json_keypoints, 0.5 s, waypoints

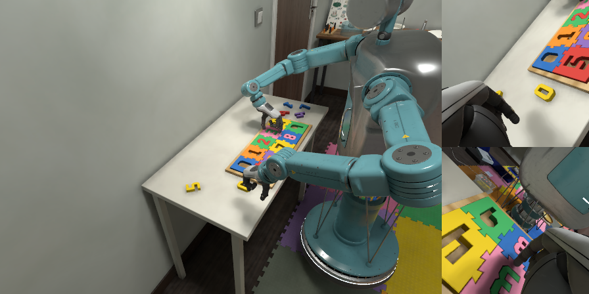R 440 -104 34, -2 2 -100, -97 23 2, 42, tips 15 7 124, 15 86 126, 6 43 74. L 412 380 107, 0 0 -100, -88 48 0, 27, tips 15 -18 124, 16 -76 126, 6 -44 74. Base. Camera 285 982 766, 29 -74 -61, -95 -31 -7
{"right": {"points": [442.2, -106.2, 153.7, 470.3, -111.0, 33.0, 409.6, -96.4, 34.4], "thumb": [14.8, 7.1, 124.5], "index": [14.8, 85.6, 125.8], "middle": [6.2, 43.5, 73.9]}, "left": {"points": [412.2, 379.1, 226.7, 391.9, 390.8, 106.7, 432.8, 368.2, 106.6], "thumb": [15.3, -18.0, 124.4], "index": [15.5, -75.8, 125.5], "middle": [6.1, -43.5, 74.1]}, "base": [0.0, 0.0, 0.000]}

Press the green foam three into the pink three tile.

{"right": {"points": [457.5, -111.3, 152.5, 484.8, -115.9, 31.9, 425.5, -101.6, 33.3], "thumb": [14.8, 7.9, 124.6], "index": [14.8, 85.8, 125.8], "middle": [6.2, 43.5, 74.1]}, "left": {"thumb": [15.3, -17.7, 124.7], "index": [15.5, -75.9, 125.5], "middle": [6.1, -43.5, 74.2]}, "base": [0.2, 0.2, 0.000]}
